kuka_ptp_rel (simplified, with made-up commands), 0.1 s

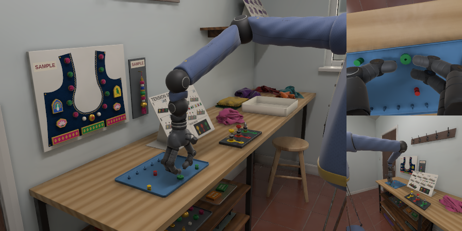R joints 96 16 -116 103 -66 1 92, 697 20 45, 0 0 -100, 13 99 0, 27, tips 0 -25 158, 15 25 160, -15 24 160. Torso joints 734. Camera 4 915 581, 61 -75 -26, -78 -62 -4

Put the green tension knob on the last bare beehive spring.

PTP_REL {A1 -0.72, A2 -0.14, A3 -0.25, A4 -0.52, A5 0.31, A6 -0.53, A7 -0.35}
